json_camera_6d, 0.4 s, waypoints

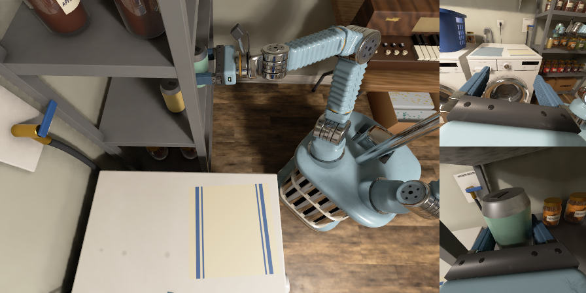R -80 -214 579, -99 2 11, 2 -92 38, 68. L 615 348 444, -99 -12 11, 16 -86 49, 94. Camera 645, 1 -37 -93
{"right": {"position": [-0.080, -0.214, 0.579], "rotation": [-0.111, -0.381, -0.918, 0.021, -0.924, 0.381], "gripper": 0.068}, "left": {"position": [0.615, 0.348, 0.444], "rotation": [-0.039, -0.499, -0.866, 0.157, -0.859, 0.487], "gripper": 0.094}}

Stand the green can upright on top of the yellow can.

{"right": {"position": [-0.130, -0.213, 0.579], "rotation": [-0.109, -0.380, -0.918, 0.016, -0.925, 0.381], "gripper": 0.066}, "left": {"position": [0.615, 0.348, 0.444], "rotation": [-0.038, -0.499, -0.866, 0.158, -0.859, 0.488], "gripper": 0.094}}
